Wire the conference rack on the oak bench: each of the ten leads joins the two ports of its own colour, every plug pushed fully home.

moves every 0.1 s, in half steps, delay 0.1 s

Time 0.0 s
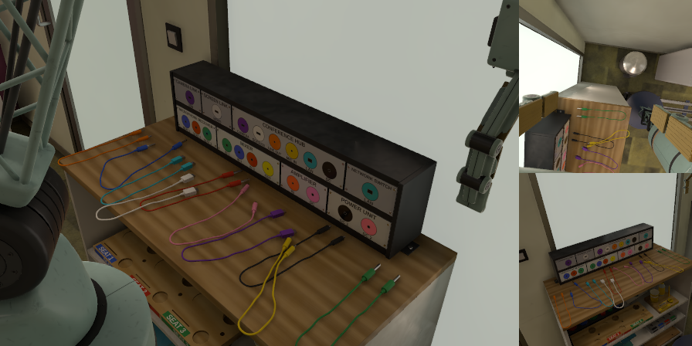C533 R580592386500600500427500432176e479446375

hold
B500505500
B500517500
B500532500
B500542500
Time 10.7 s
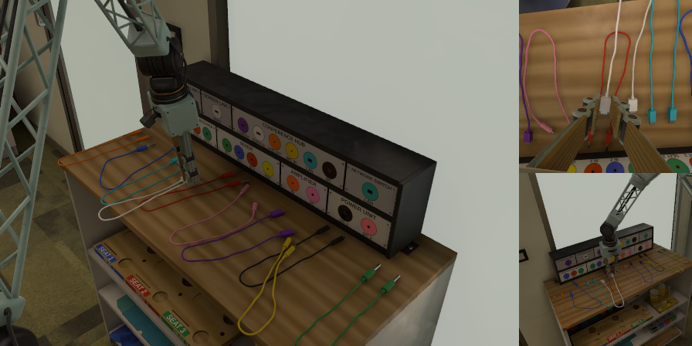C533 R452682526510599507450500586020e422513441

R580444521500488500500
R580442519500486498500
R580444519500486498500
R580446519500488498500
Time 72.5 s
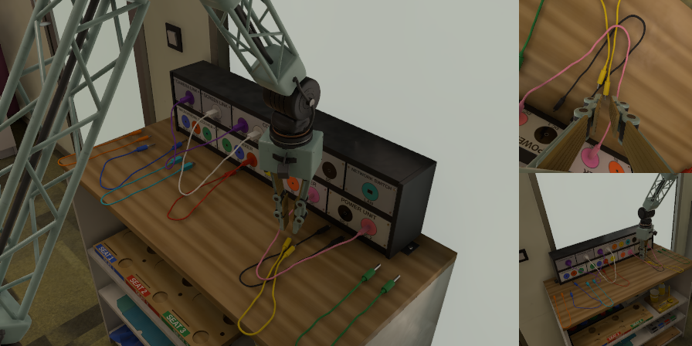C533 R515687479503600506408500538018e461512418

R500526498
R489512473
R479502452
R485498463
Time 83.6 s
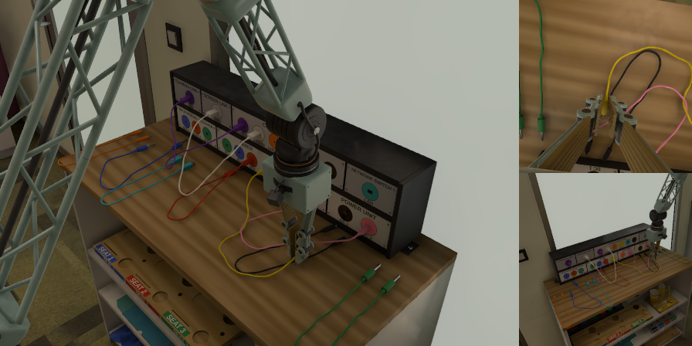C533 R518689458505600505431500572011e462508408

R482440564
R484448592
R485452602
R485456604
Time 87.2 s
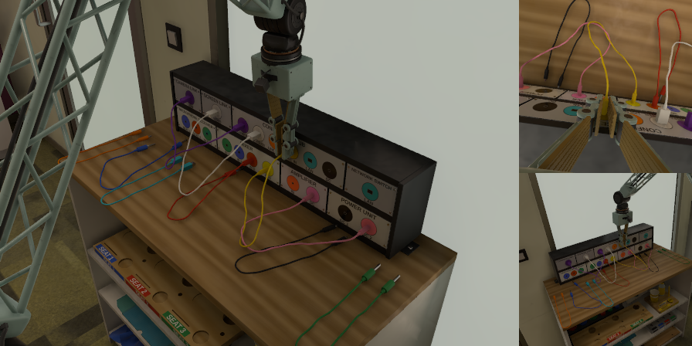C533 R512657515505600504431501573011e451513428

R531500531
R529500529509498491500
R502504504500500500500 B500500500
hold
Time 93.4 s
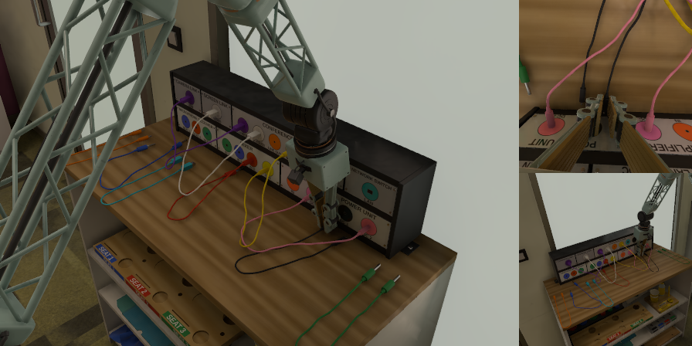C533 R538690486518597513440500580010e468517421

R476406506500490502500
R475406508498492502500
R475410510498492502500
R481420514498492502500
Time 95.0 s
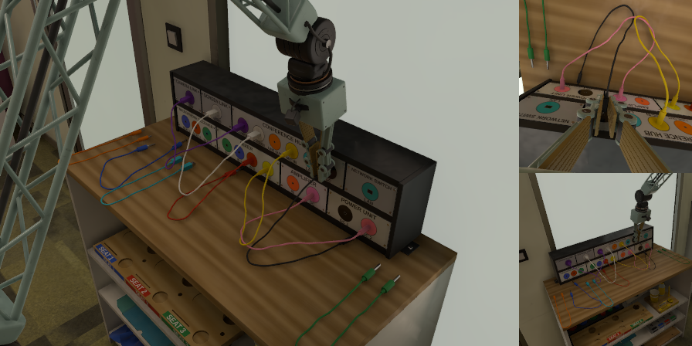C533 R532657492515598515430500572010e454505409

R511500511502500498500
R515502515504500496500
R520500520506500495500
R522500522505500493500
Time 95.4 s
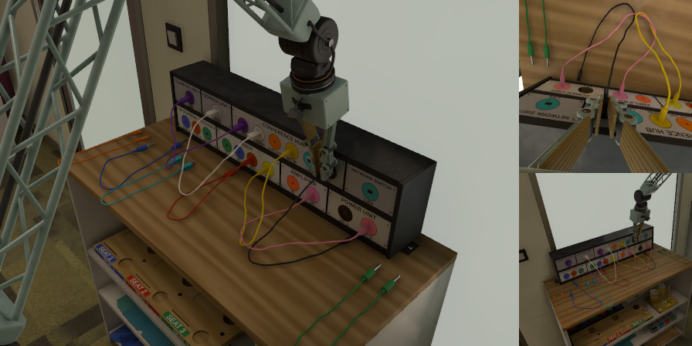C533 R534658493516597516430500572010e455506411

R520500520
R518500518
R509500509506498497500
R498500500502498500500
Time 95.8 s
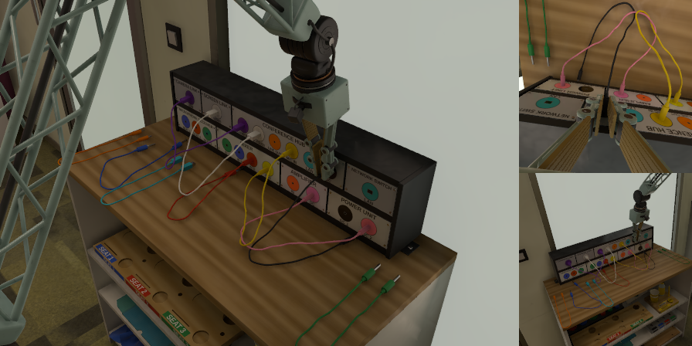C533 R534658493516598515431500572010e455507411

R498500496
R498500498
hold
hold
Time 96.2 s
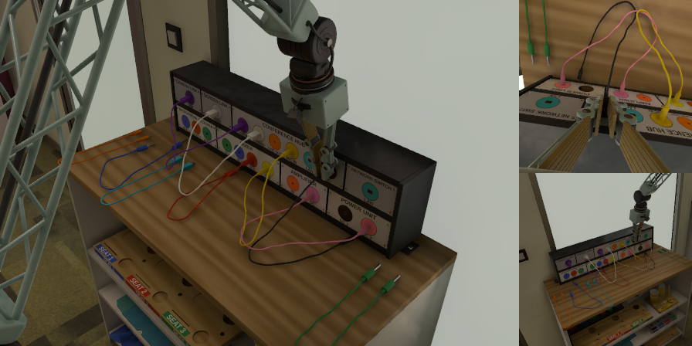C533 R534658493517597516430501572010e454506411

R498500498500500500511
hold
R498500498498500500500
hold
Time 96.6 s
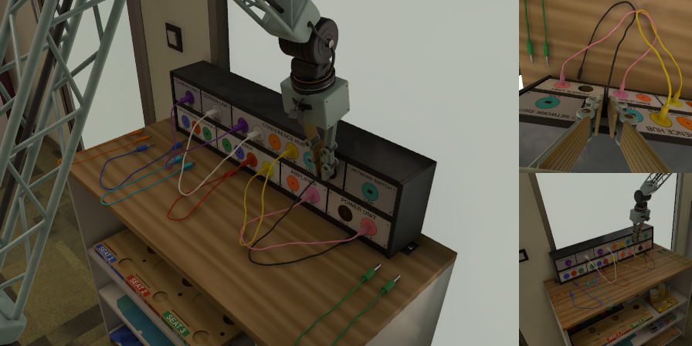C533 R534658493516597516430500572016e455506410

hold
hold
R498490498500502500500
R493474493
R494462478498504502505
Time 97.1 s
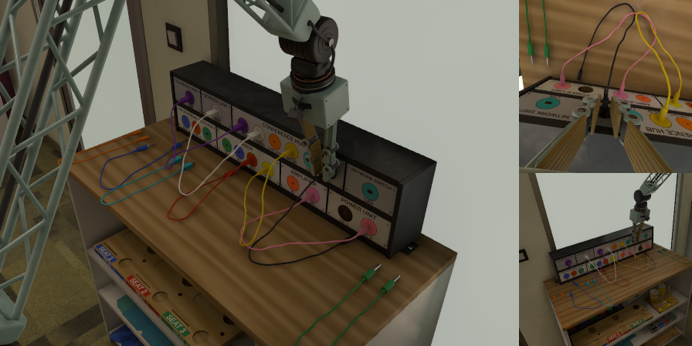C533 R534657493516598515431500572022e454506410

R506464457496510504500
R519488440497512506500
R526524429497514506500
R524560436494514505500
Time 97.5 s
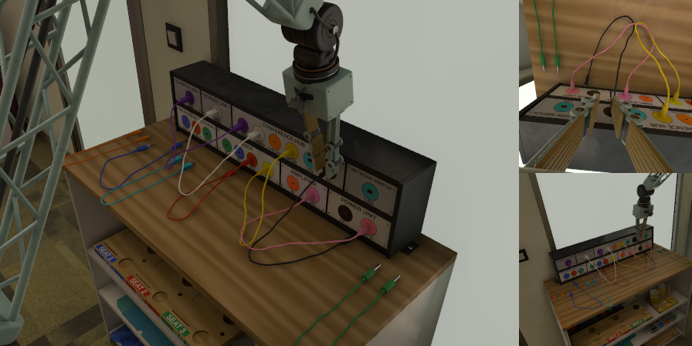C533 R535650484515598513435499576027e452502404

R518580452494512505500
R515588466494510505500
R514586475494510503500
R508572481496508502500
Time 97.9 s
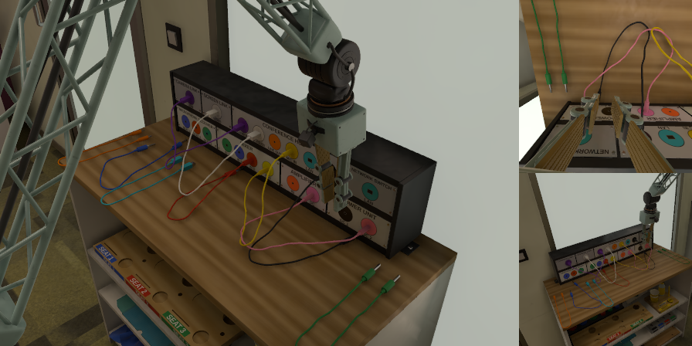C533 R539667473511599509442499582027e462507406

R505552489498508500500
R504528496498506500500
R500510500
hold
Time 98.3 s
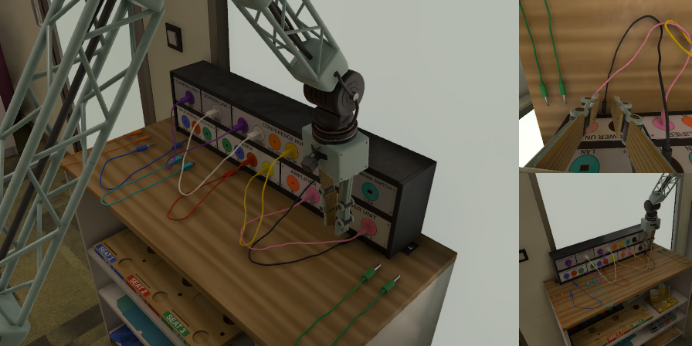C533 R541679470510599507447499585027e468512410

hold
R500500500
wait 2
R500500498
hold
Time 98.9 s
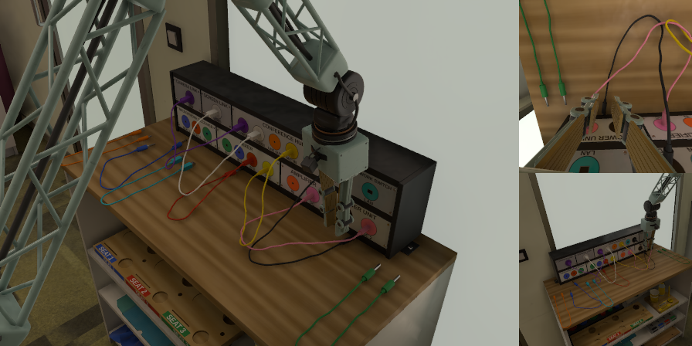C533 R541679470510599507447500585027e468512410

hold
hold
R500518502500498500487
R502538504
R507558507500498500500
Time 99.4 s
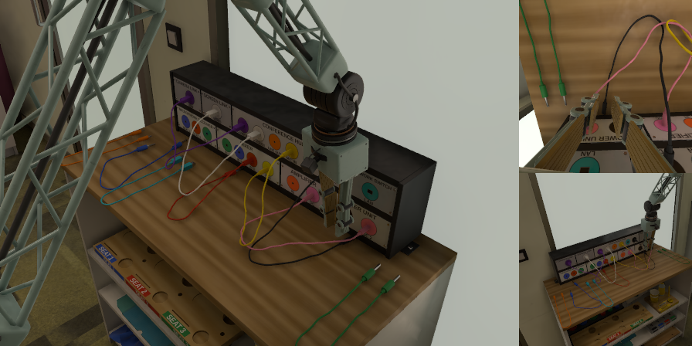C533 R541680470510599507447500585027e469512411

R509562507500498500500
R507552505
R502534502
R500514500
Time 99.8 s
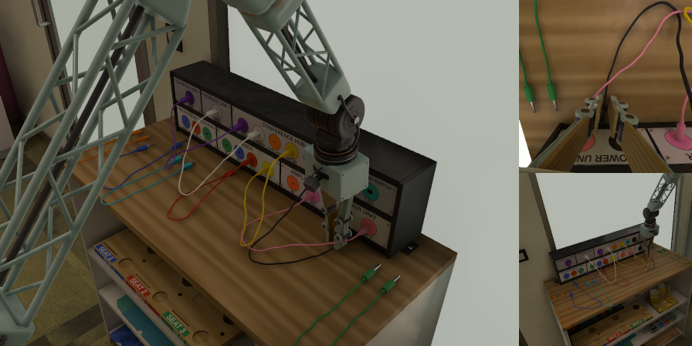C533 R542693472510599506446500584014e475519416

hold
R502500500500500500493
R502500500500500500486
hold
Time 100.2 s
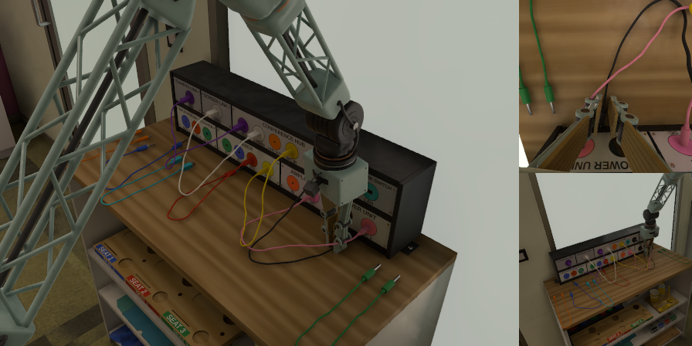C533 R542694472510599506446500584014e476520417

hold
hold
hold
hold
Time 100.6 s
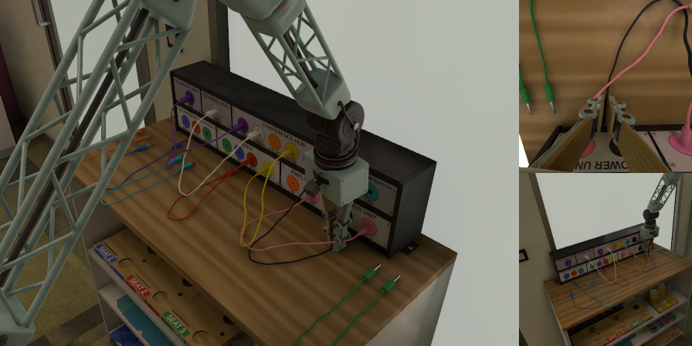C533 R543694472510599506446500584006e476520417

hold
R498486500500498500500
R494468499500494500500
R488448497500490500500
R480440500500484500500
R468454505498480502500
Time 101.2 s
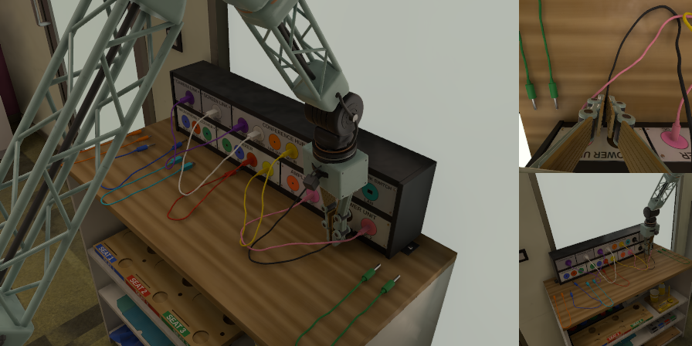C533 R541688471510599507442500582005e472516414

R463476511498480502500
R482496518500486502500
R502502518500492502500
R509506511500496502500
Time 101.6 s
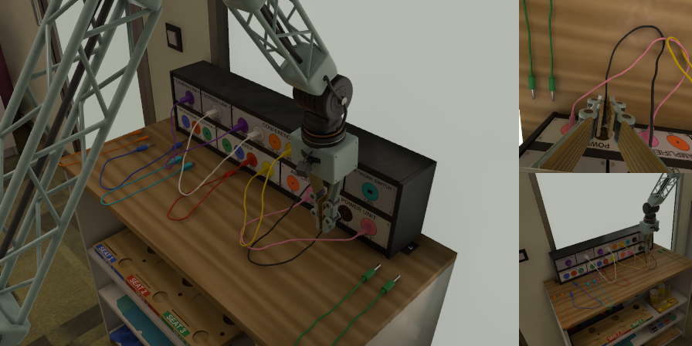C533 R535681474509599508432501573005e467512412

hold
hold
hold
R502500504
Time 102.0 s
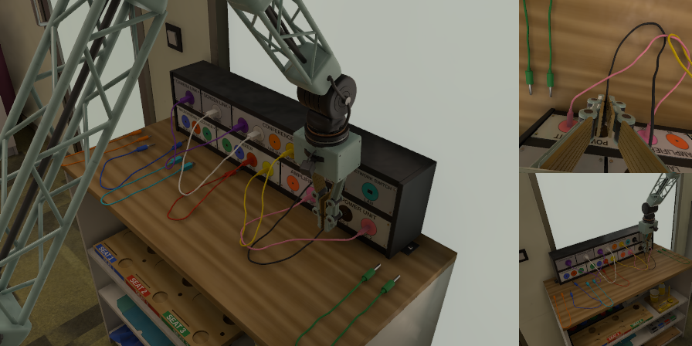C533 R536682475508599508430500572005e468513413

R507500507
R507500507
R507500505
R509500507
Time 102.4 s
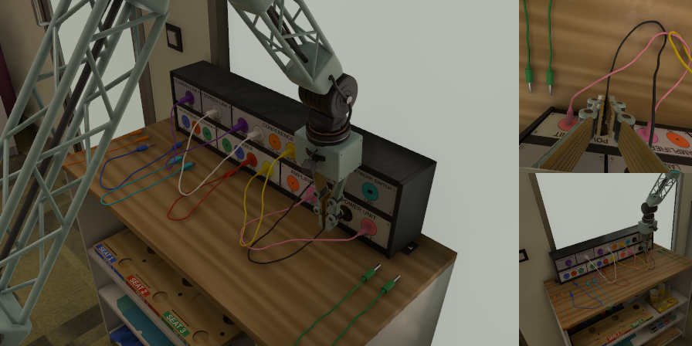C533 R537682476508599508430500572005e469514414

R509500507502500498500
R507500505
R505500506
hold
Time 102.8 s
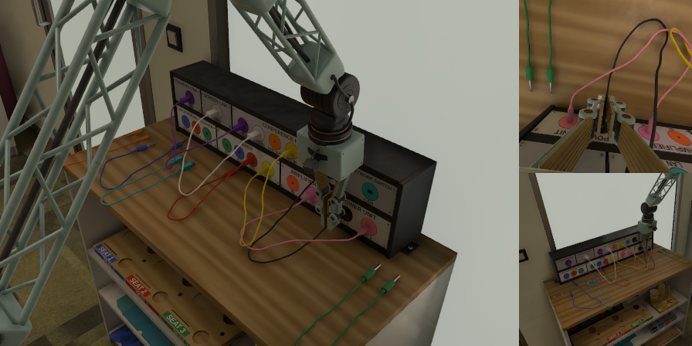C533 R538682477508599508431500572005e469514414

hold
R509500509
R516500517504500498500
R520500520506500495500
R522500520
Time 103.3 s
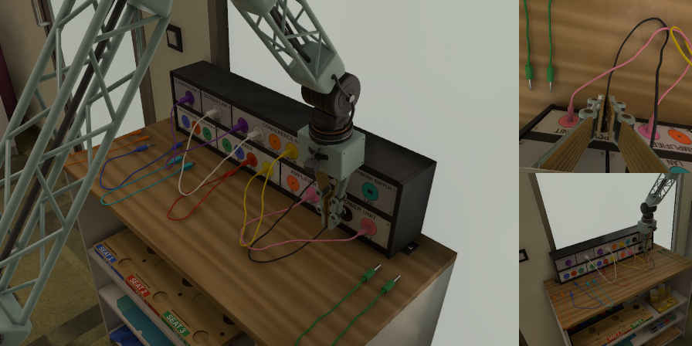C533 R539682477508599508431500572005e470515415

R520498520505498493500
hold
R507500509504500496500
R496500498502500500500
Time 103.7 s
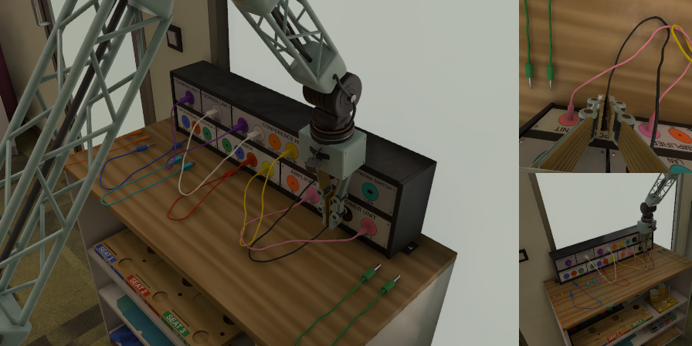C533 R539682478508599508430500572005e470515415

R494500497
R496500496500500500500
hold
hold
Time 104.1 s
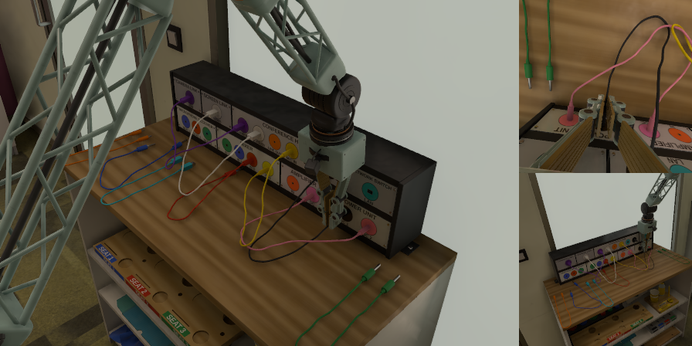C533 R539682478509599509431500572006e470515415

R496500496500498502515
hold
hold
hold
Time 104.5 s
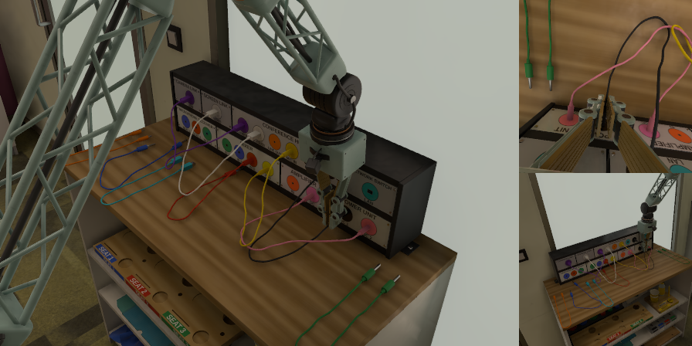C533 R539682478508599509430500572007e470515414

hold
hold
R498488498500500500513
R494468497500502500500
